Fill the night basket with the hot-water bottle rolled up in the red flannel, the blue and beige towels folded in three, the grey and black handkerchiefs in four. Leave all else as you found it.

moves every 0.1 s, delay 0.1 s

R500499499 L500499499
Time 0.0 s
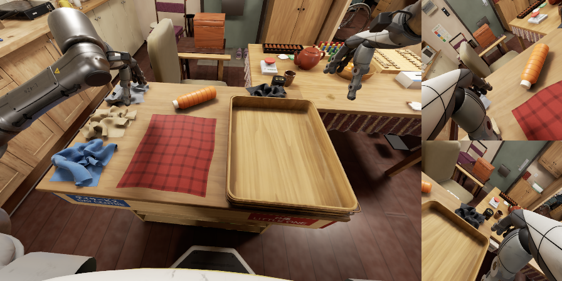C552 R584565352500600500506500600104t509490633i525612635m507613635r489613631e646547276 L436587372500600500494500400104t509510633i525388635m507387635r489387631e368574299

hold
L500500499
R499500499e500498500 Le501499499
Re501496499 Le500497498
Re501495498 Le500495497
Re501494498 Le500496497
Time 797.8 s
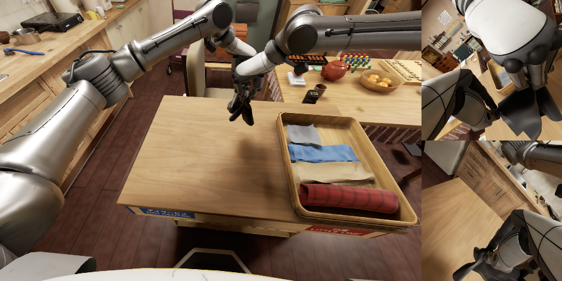C552 R526588363506599514400505506000t517539634i519554635m507548568r489546561e619523306 L528589388506600507400506505000t517457633i518442634m507452568r489454560e433558336

Rt505538481 Lt504465482 B500446501
Rt505538481 Lt504465482 B500442500
Rt505538481 Lt504465482 B500438500
Rt505538481 Lt504465482 B500434500
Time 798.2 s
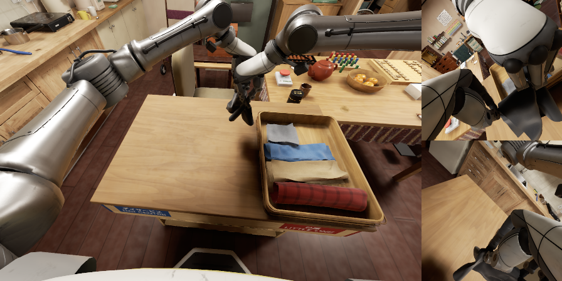C552 R526588363506599514400505506000t517539634i519554635m507548568r489546561e618523306 L528589388506600507400506505000t517457633i518442634m507452568r489454560e433558336

Rt505538481 Lt504465482 B500432500
Rt505538481 Lt504465482 B500431500
Rt505538481 Lt504465482 B500429500
Rt505538481 Lt504465482 B500429501
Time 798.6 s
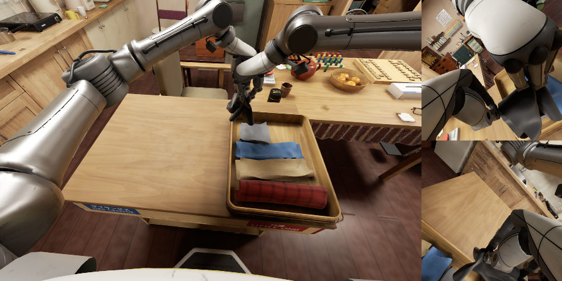C552 R526589363506599514400505506000t517539634i519554635m507548568r489546561e618523306 L528589388506600507400505505000t517457634i518442634m507452568r489454560e432558336

Rt505538481 Lt504465482 B500429501
Rt505538481 Lt504465482 B500431500
Rt505538481 Lt504465482 B500432500
Rt505538481 Lt504465482 B500435500
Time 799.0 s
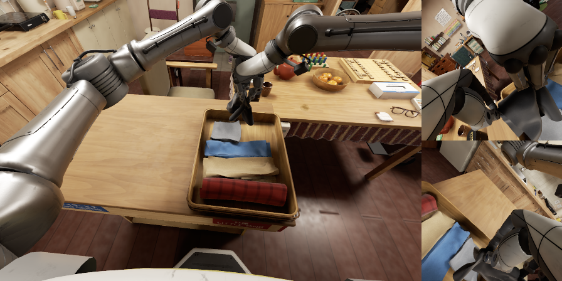C552 R526589363506599514400505506000t517539634i519554635m507548568r489546561e618523306 L528589388506600507400505505000t517457634i518442634m507452568r489454560e432558336

Rt505538481 Lt504465482i506533481 B500438500
Rt505538481 Lt504465482 B500443500
Rt505538481 Lt504465482 B500447500
Rt505538481 Lt504464482 B500453500
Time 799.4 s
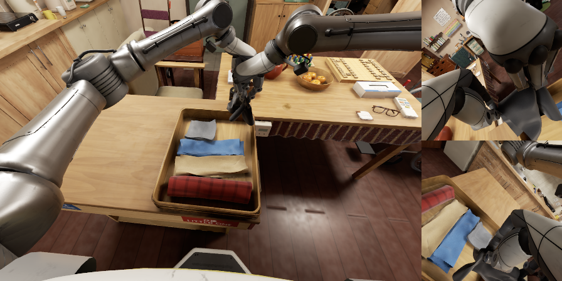C552 R526589363506599514400505505000t517539634i519554635m507548568r489546561e617523306 L527589388506600507400505505000t517457634i518442635m507452568r489454560e431558336

Rt505538481 Lt504464482 B500458501
Rt505538481 Lt504465482 B500464501
Rt505538481 Lt505464481 B500471500
Rt505538481 Lt505464481 B500478500
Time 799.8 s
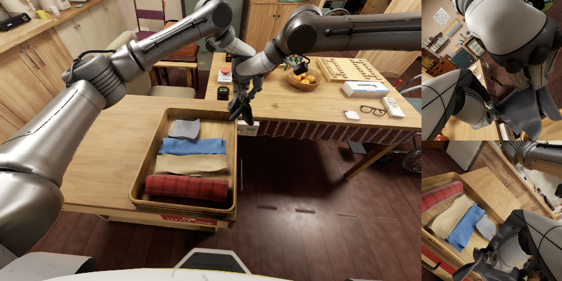C552 R526589363506599514400505505000t517539634i519554635m507548568r489546561e617523306 L527589388506600507400505505000t517457634i518442635m507452568r489454560e431558336

Rt505538481 Lt505464481 B500485500
Rt505538481 Lt505464481 B500492500
Rt505538481 Lt505464481
Rt505538481 Lt505464481
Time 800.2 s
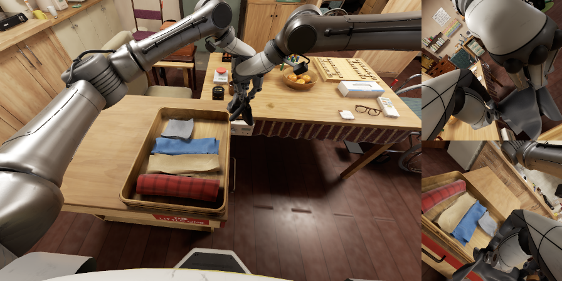C552 R526589363506599514400505505000t517539634i519554635m507548568r489546561e617523306 L527589388506600507400505505000t517457634i518442635m507452568r489454560e431558336

Rt505538481 Lt505464481
Rt505538481 Lt505464481
Rt505538481 Lt505464481
Rt505538481 Lt505464481
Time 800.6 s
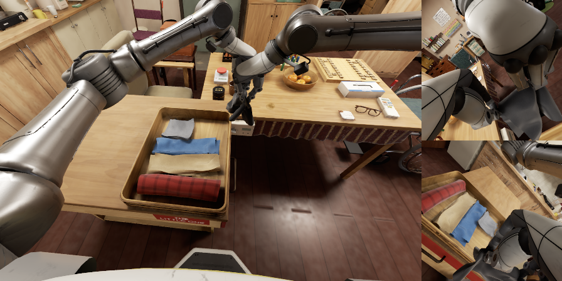C552 R526589363506599514400505506000t517539634i519554635m507548568r489546561e618523306 L528589388506600507400505505000t517457634i518442635m507452568r489454560e432558336

Rt505538481 Lt505464481
Rt505538481 Lt505464481
Rt505538481 Lt505464481
Rt505538481 Lt505464481
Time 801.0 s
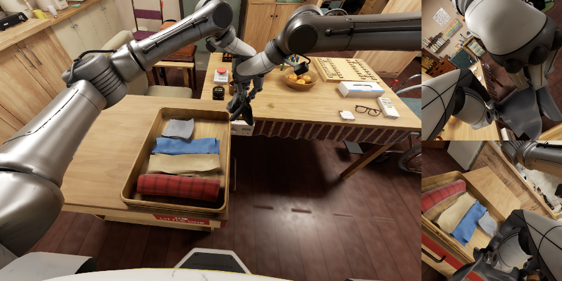C552 R526589363506599514400505506000t517539634i519554635m507548568r489546561e618523306 L528589388506600507400505505000t517457634i518442635m507452568r489454560e432558336

Rt505538481 Lt505464481
Rt505538481 Lt505464481
Rt505538481 Lt505464481
Rt505538481 Lt505464481
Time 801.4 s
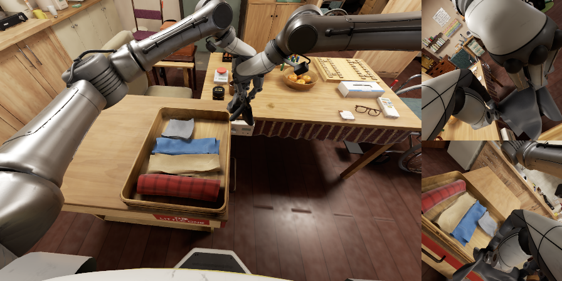C552 R526589363506599514400505506000t517539634i519554635m507548568r489546561e618523306 L528589388506600507400505505000t517457634i518442635m507452568r489454560e432558336

Rt505538481 Lt505464481
R501500499t505538481 L501499498t505464481
R504500498t505538481 L504500498t505464481
R507501498t505538481 L507502498t505464481
R509503498t505538481 L509503498t505464481
R511505498500500499500t505538481 L512504498500501499500t505464481
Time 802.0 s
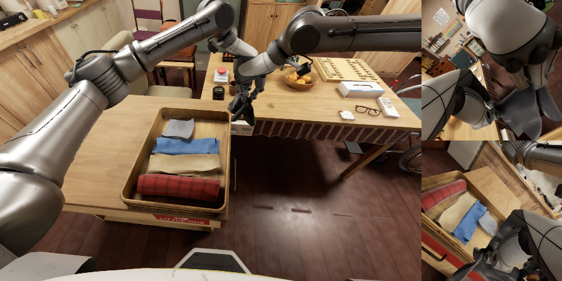C552 R529589363506599514400505505000t517539634i519554635m507548568r489546561e620524304 L530589388506600507400505505000t517457634i518442635m507452568r489454560e435558337

R513507498500501499500t505538481 L513506497t505464481
R513510498500501499500t505538481 L513509497t505464481
R510512498500500499500t505538481 L511512498500500499500t505464481
R507514498500500498500t505538481 L506514498t505464481
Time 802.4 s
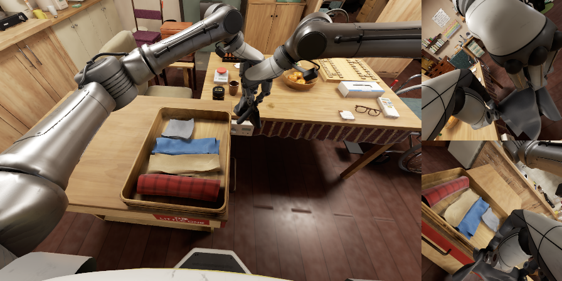C552 R534593362507599514400506506000t517539634i519554635m507548568r489546561e623526302 L536593388507600506400506506000t517457634i518442635m507452568r489454560e439561337

R503516499t505538481 L502516498501500499500t505464481
R500516499t505538481 L500517499t505464481
R499517499500500499500t505538481e497507505 L500517499501500498500t505464481
R498517499t505538481e495505506 L498516499t505464481
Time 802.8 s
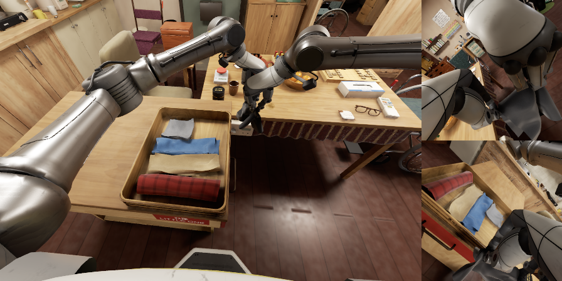C552 R536601362509599513401508506000t517539634i519554635m507548568r489546561e623529303 L538601387508599507400507506000t517457634i518442635m507452568r489454560e440566336

R495515499501500498500t505538481e493506508 L494515499502500498500t505464481
R490512499t505538481 L490513499502500498500t505464481
R484508499501500498500t505538481 L485508499501500498500t505464481
R482506499501500497500t505538481 L482506499501500498500t505464481
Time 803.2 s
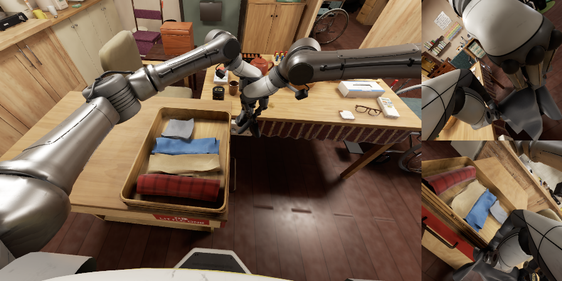C552 R533607362511598514401510506000t517539634i519554635m507548568r489546561e620531306 L535607388511599509401510506000t517457634i518442635m507452568r489454560e435571335

R481504500t505538481 L481504500501500497500t505464481
R481503500501500498500t505538481 L481504500t505464481
R482503500501500498500t505538481 L481503500500499498500t505464481
R482503500500500498500t505538481 L482503500500499498500t505464481
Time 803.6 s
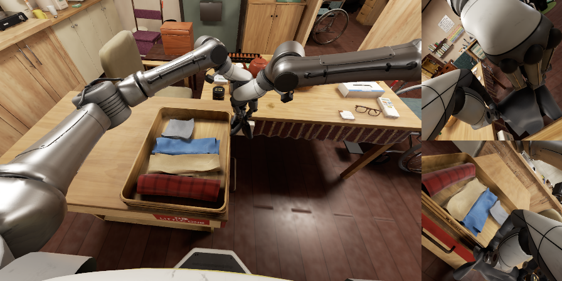C552 R526609363514598515401513507000t517539634i519554635m507548568r489546561e614531311 L527609388514599510401513506000t517457634i518442635m507452568r489454560e427574333

R482503500500500498500t505538481 L482502500501500498500t505464481e486503497
R484502500500500498500t505538481 L485502500500501498500t505464481e489502497
R487501499t505538481 L487501500500500498500t505464481e491503497
R490500499500499499500t505538481 L490500499t505464481
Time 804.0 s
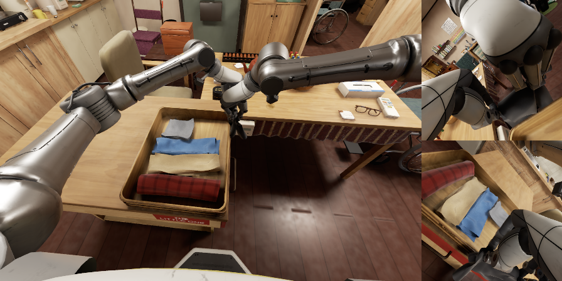C552 R519611363517597514402516507000t517539634i519554635m507548568r489546561e608532315 L521611389517598511402516506000t517457634i518442635m507452568r489454560e421576331

R492499499t505538481 L492499499t505464481
R495499499t505538481 L495499499t505464481
R498499499t505538481 Lt505464481
Rt505538481 Lt505464481
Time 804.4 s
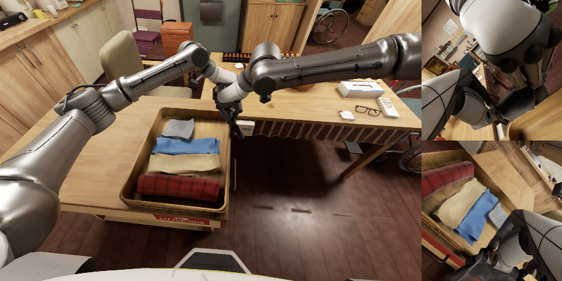C552 R516611363518597514402517506000t517539634i519554635m507548568r489546561e606532317 L518611389518598511402517506000t517457634i518442635m507452568r489454560e419576330

R500499499t505538481 Lt505464481
Rt505538481 Lt505464481
Rt505538481 Lt505464481
Rt505538481 Lt505464481
Rt505538481 Lt505464481
Rt505538481 L501499499t505464481
Rt505538481 Lt505464481
Rt505538481 Lt505464481
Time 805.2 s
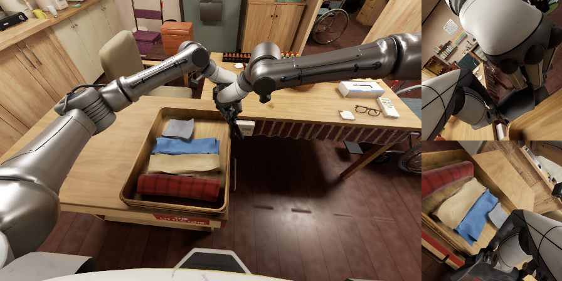C552 R516611363518597515402517506000t517539634i519554635m507548568r489546561e606532316 L518611389517598511402517506000t517457634i518442635m507452568r489454560e419576331

Rt505538481 Lt505464481
R499499499t505538481 L499498499500500499500t505464481
R497500499500500499500t505538481 L496499499t505464481
R494500499t505538481 L493500499500500499500t505464481
R491501499501500498500t505538481 L491501499501500499500t505464481
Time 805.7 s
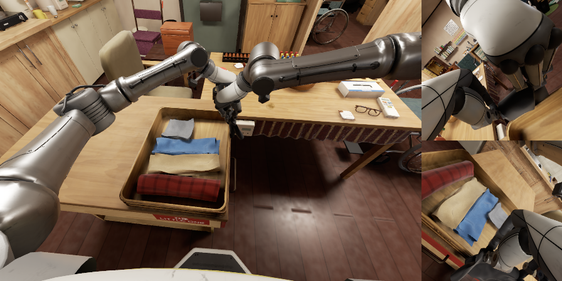C552 R515611363519597514402518506000t517539634i519554635m507548568r489546561e605532317 L517611389519598511402518506000t517457634i518442635m507452568r489454560e418576330

R489502500t505538481e487499507 L489502499501500498500t505464481
R486503500500500498500t505538481 L485504500500500498500t505464481
R484504500500501497500t505538481 L483504500500500498500t505464481
R484505500501500497500t505538481 L484504500501500497500t505464481
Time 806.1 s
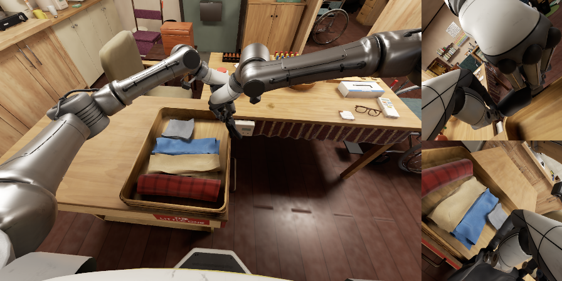C552 R510613364522596515403521506000t517539634i519554635m507548568r489546561e598532321 L511613389521597512402521506000t517457634i518442635m507452568r489454560e413579328

R484505500501500498500t505538481 L484506500t505465481
R484505499501500498500t505538481 L484506500500500498500t505465481
R485506499501500498500t505538481 L485506500500500497500t505464481
R486507500501500498500t505538481 L485506500t505464481
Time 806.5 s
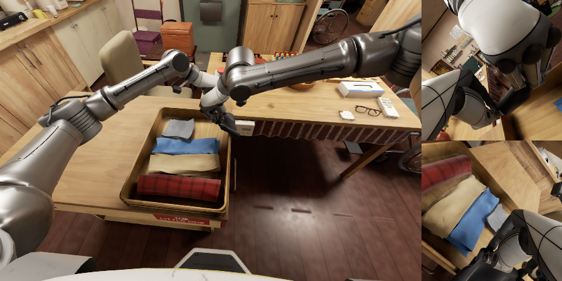C552 R503616364525595516403525507000t517539634i519554635m507548568r489546561e591533324 L505615390525596513403525506000t517457634i518442635m507452568r489454560e408582325

R485508500501500498500t505538481 L485508499500500498500t505464481
R486508500t505538481 L486508500501500497500t505465481
R487509499501499498500t505538481 L486509500t505465481
R487509499t505538481 L487509500500499498500t505464481
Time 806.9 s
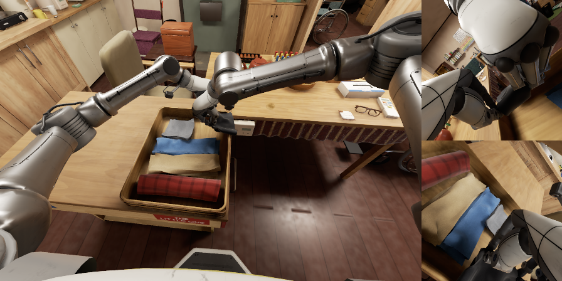C552 R497620365528594517404528506000t517539634i519554635m507548568r489546561e585536326 L498619390529595513404528507000t517457634i518442635m507452568r489454560e403585321

R487509500501500499500t505538481 L487510500500499498500t505464481
R488510500501500499500t505538481 L488511500500500498500t505464481
R488511500501500499500t505538481e481506505 L488511499500500498500t505465481
R489511499500500499500t505538481e484507504 L489511499501500498500t505465481
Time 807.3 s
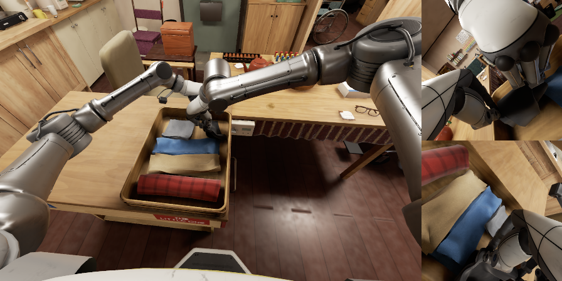C552 R491624365530594517405529506000t517539634i519554635m507548568r489546561e578539328 L493624390532594513405531506000t517457634i518442635m507452568r489454560e400589318

R490511499500500499500t505538481e484510504 L489511499501500497500t505464481
R490512499t505538481 L490512499501500497500t505464481
R491513500500500499500t505538481 L490513500501499498500t505465481e498506496
R492513499t505538481 L492513500500499498500t505465481
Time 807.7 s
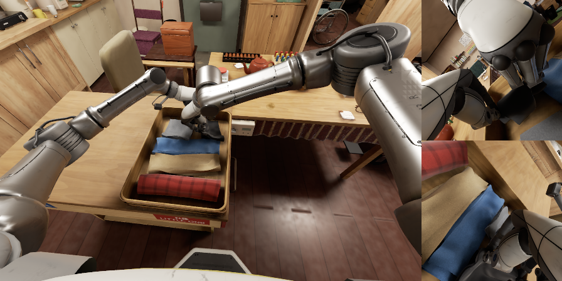C552 R487630365532593517405531506000t517539634i519554635m507548568r489546561e572542330 L488630390535592515406535506000t517457634i518442635m507452568r489454560e398592315

R493512499t505538481 L493512499500500498500t505464481
R495510499t505538481 L495511499t505464481
R497508500t505538481 L496508499500500499500t505465481
R498506499t505538481 L498506499t505465481
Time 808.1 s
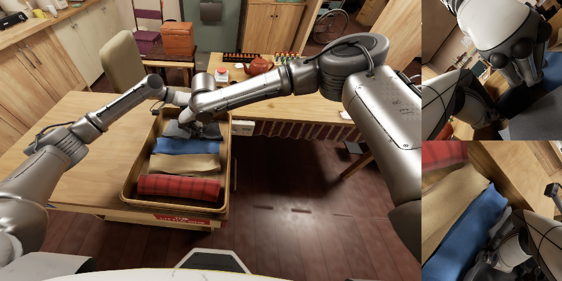C552 R484635366532593517405531506000t517539634i519554635m507548568r489546561e569546330 L485635391538591515407537506000t517457634i518442635m507452568r489454560e398595313

R499505499t505538481 L499504499501500499500t505464481
Rt505538481 L500502499t505464481
Rt505538481 Lt505465481
Rt505538481 Lt505465481
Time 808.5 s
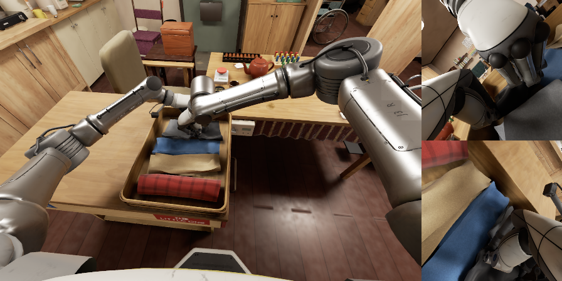C552 R484636366532593517405531506000t517539634i519554635m507548568r489546561e568547330 L485637391539591515408538506000t517457634i518442635m507452568r489454560e398596313

Rt505538481 Lt505464481
Rt505538481 Lt505464481
Rt505538481 Lt505465481
R502499498t505538481 Lt505465481
Rt505538481 Lt505464481
R502499499t505538481 L502498499t505464481
Rt505538481 Lt505465481
Rt505538481 L501499499t505465481
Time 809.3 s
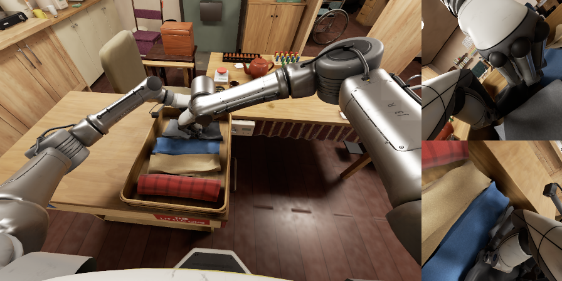C552 R484636366532593517405531506000t517539634i519554635m507548568r489546561e569547330 L485636391539591516408538506000t517457634i518442635m507452568r489454560e398596313

Rt505538481 Lt505464481
Rt504534484i506468482m500500501 Lt504468484i506530483m500500501r500500501
Rt501517493i502487493m500499505r500498504 Lt501485493i502514493m500502503r500502505
Rt499498499i499509499m500498508r500499506 Lt498506499i499494499m500501506r500503507
Rt498490500i498517500m500500507r500497508 Lt498513500i499486501m499500510r500501506
